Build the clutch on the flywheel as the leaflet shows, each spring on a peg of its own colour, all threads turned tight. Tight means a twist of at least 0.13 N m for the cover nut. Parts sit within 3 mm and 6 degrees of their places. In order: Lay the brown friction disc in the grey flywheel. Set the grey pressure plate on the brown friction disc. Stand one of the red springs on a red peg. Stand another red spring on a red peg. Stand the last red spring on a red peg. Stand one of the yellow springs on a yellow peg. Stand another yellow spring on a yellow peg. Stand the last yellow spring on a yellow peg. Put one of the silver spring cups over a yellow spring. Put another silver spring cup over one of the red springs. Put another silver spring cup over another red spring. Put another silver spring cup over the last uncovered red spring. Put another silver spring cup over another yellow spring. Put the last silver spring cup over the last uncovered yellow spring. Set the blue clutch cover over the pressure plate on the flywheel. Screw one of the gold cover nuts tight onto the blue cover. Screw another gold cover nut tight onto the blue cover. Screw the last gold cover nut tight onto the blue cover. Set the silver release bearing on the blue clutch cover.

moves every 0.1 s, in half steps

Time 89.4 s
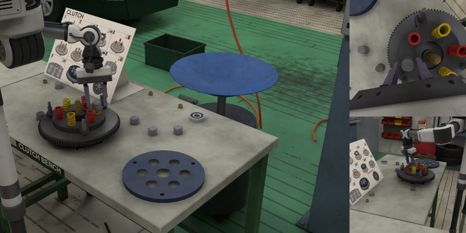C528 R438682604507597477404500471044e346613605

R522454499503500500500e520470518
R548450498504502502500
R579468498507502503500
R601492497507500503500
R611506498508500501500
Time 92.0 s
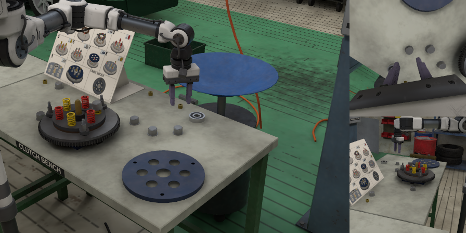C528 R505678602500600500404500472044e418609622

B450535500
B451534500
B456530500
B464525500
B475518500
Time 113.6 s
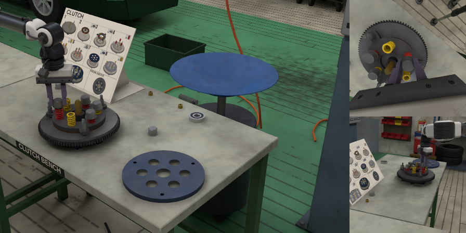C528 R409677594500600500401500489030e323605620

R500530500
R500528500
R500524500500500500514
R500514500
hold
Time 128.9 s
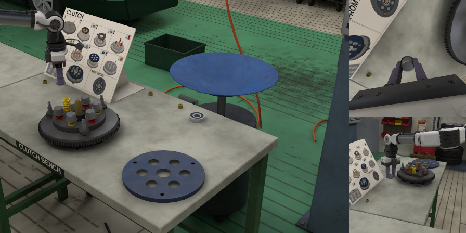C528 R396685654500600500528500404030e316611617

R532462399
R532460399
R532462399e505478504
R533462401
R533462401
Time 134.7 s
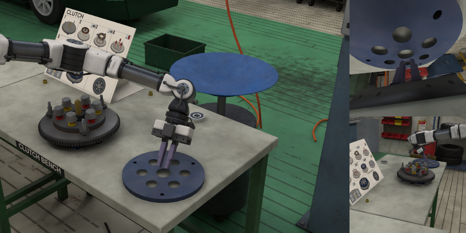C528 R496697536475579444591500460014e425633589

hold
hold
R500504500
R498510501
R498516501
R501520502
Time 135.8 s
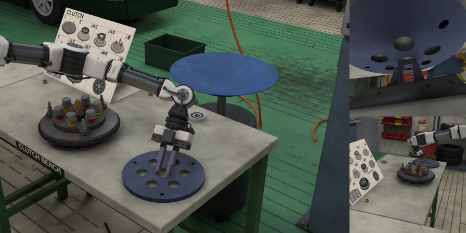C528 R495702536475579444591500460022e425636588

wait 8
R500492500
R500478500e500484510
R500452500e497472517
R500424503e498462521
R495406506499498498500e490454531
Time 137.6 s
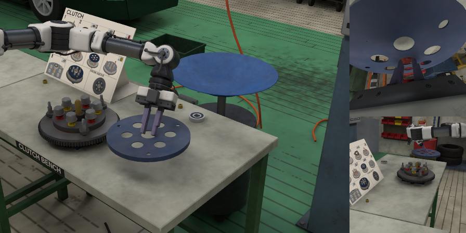C528 R483674547479579443594500466022e411623606

R422466567497490500500e408488564
R422470567498490501500e405488557
R424476569498490501500e402492549
R422480570498488501500e402494542
R420482571498488501500e398496535
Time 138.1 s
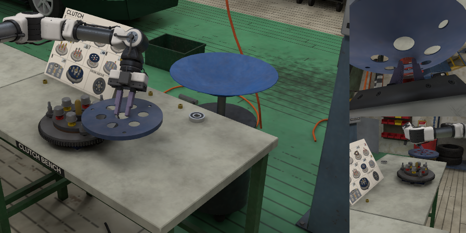C528 R462669564485579440597500476022e386621621

R420482571500490500500e398498528
R422482570500490500500e400494521
R424482569497488500500e398494515
R423482571497488500500e396492509
R420484571498490501500
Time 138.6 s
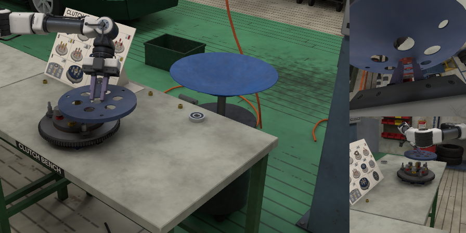C528 R441666583492579439599500487022e358619626

R422484570498492501500
R424488569498492501500
R435506560500492500500e427500490
R449524546500494500500e446508489
R471530525e470514492
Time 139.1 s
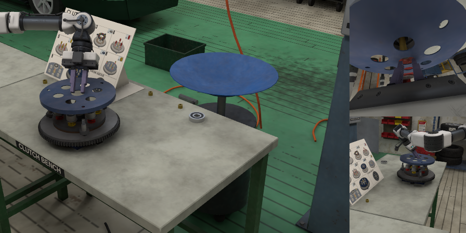C528 R424668597496579439600500493022e338620624

R490526510e492514496
R500514503e502508499
hold
R500496500
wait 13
R500502500499498498500
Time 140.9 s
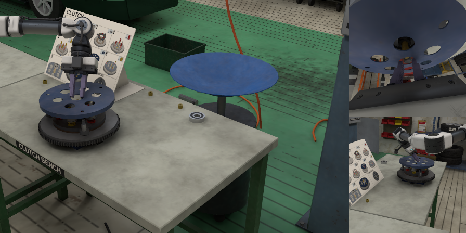C528 R423672598495579439600500493022e337622623

R500510500
R498516501
R500516503497500500500
R500518500
R500518500
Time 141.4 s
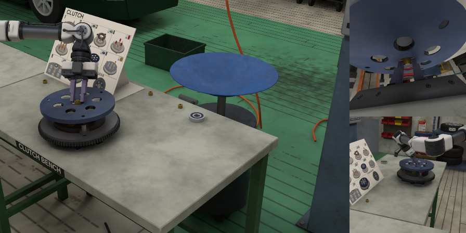C528 R423677598497579438600499494022e336626622

R500518500
R500516500e503502500
R500516500
R498514501
hold
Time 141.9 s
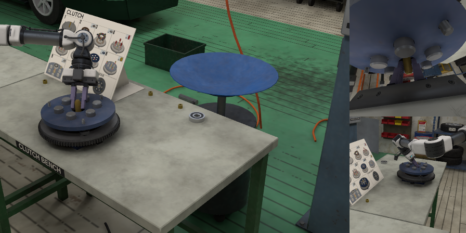C528 R423683598496578438600499493023e337627622

hold
R500502500
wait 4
R500500500500500500497
hold
hold
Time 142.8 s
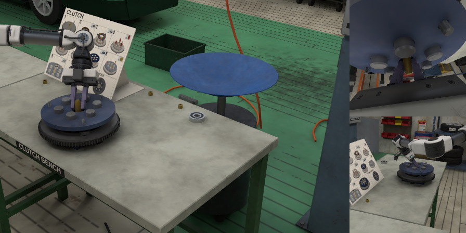C528 R423683598496578438600499493020e337628622

R498498501500500500509
R501498502500500500497
hold
hold
hold
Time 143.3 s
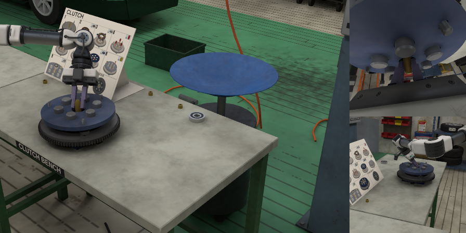C528 R423682598496578438600500493019e337627622

R500500500
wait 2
R500494500500498500496
R500486500500498500509
R500478500
R500466500500500500514
R500448503
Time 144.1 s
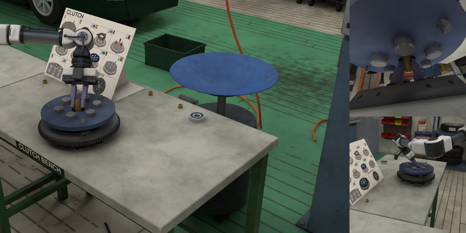C528 R423680598497579438600499494029e336626622

R492450513501498502500
R475472544506494501500e472474498
R459492578512492499500e459472494
R449508597514490500500e454478491
R448516600514488500500e458486488
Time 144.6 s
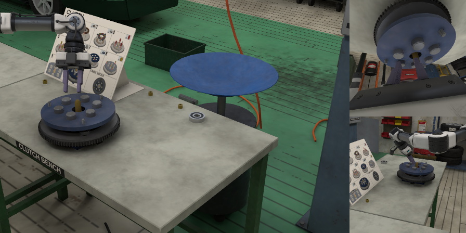C528 R416673612500583444600499499034e329620621

R448518600517488500500e459488487
R448518600520488501500e469486490
R448518600521486502500e471486491
R448518600521486502500e474486491
R447518601521486502500e477486492
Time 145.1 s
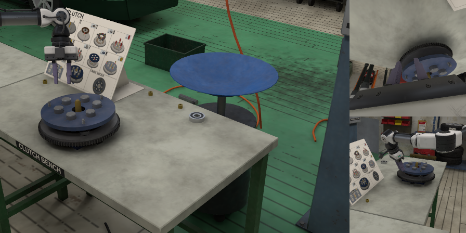C528 R401678638505591459599500511034e320616618

R447518601521486502500e484490494
R447518601522486504500e490494497
R447518601521486505500e492496496
R447518601521486505500e501492502
R447518601521488505500e504494502
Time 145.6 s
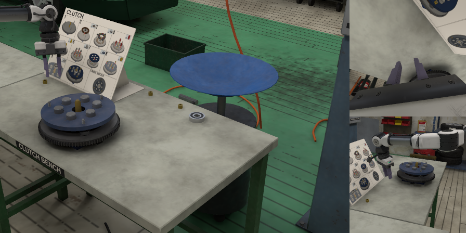C528 R387683665506597477597500524034e318614618

R447516601521488505500e507498503
R447516598519488506500e513500505
R448520600519488506500e524502510
R450528596518488505500e527508510
R459544580515490504500
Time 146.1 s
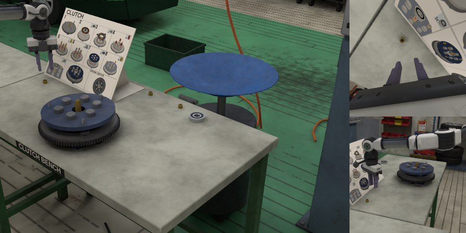C528 R372688691502600494594500534034e323615620

R468558559513492505500
R486554532
R497542510
R503522500
R502508499
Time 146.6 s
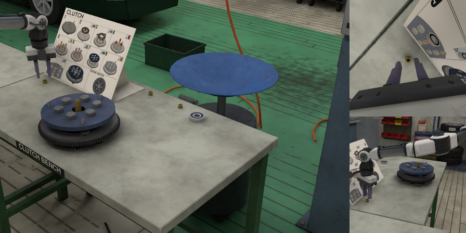C528 R367699699500600499593500538034e328621621

hold
hold
hold
R501506502
R501512502
R503522500
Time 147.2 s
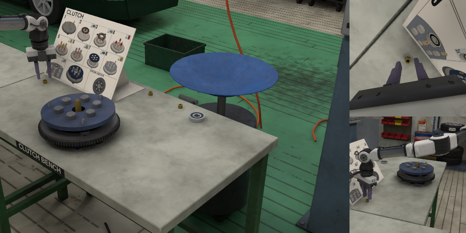C528 R368700699500600500593500538034e328622621

R502528499
R502526499
R500518500
hold
hold
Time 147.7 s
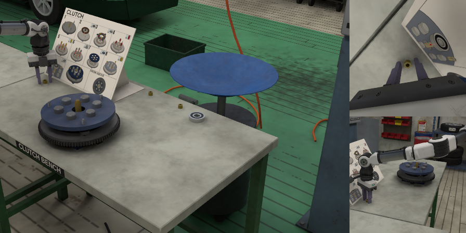C528 R368706699500600500593500538034e330625621

R502500499500502500475
hold
hold
hold
hold
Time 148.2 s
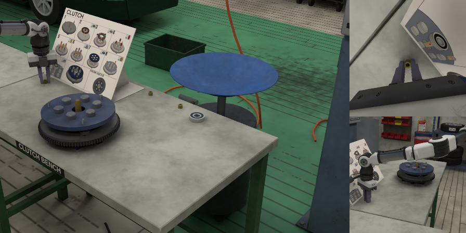C528 R368706699500600500593500537016e330625621

hold
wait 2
R500486500e494482499
R501470494500498500500e488476501
R508454470500494500500e463470492
R518452436500490500500e439472482
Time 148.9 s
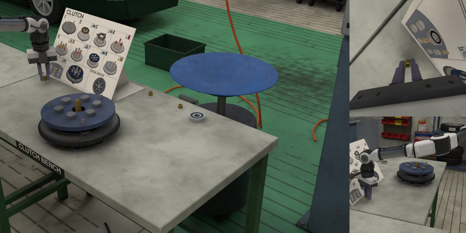C528 R369700697500600500592500539016e326621620

R525454411500488500500e428470475
R530462400500486500500e434472473
R531466395497484500500e446476475
R531468395497482500500e454478476
R531466395497480500500e465478481
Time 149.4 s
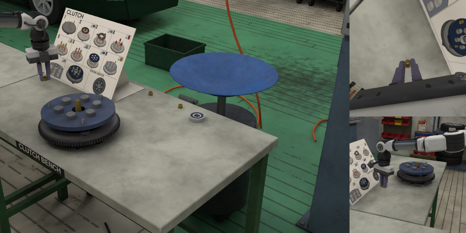C528 R377690671500600501586500551016e310614613

R531468395498480501500e471480484
R532468397500482500500e474484484
R532468397499482498500e478484486
R531468395497480500500e486484490
R531468395498480501500e492484496
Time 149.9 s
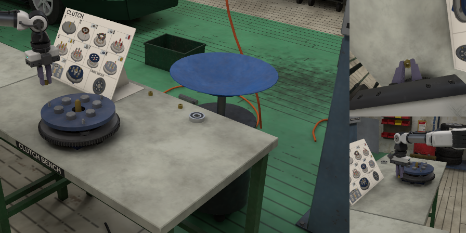C528 R385682644500600500576500565016e303609609

R532466397500482500500e497484500
R531468395497482500500e501490502
R532464397497482500500
R532470397498484501500
R530472400500486500500
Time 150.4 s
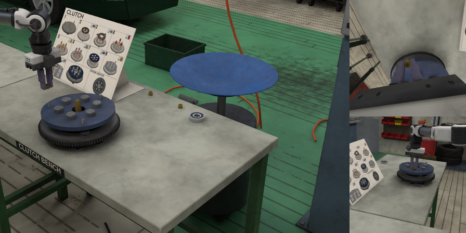C528 R394673617500600500565500576016e305606610

R527478410500488500500e527490518
R517498441e525494514
R509516474
R503518493
hold
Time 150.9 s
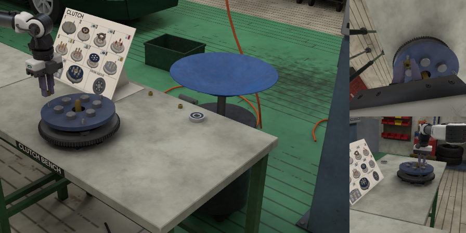C528 R398673603500600500560500580016e309605613

hold
hold
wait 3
R501506502500494500500
R501514502500488500500
R500520503500480500500
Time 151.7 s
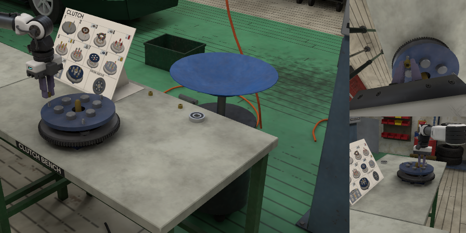C528 R399674604500600500557500582016e310607613

R498524501502476499500
R500524500502480499500
R500522500500488500500
R500520500
R500518500
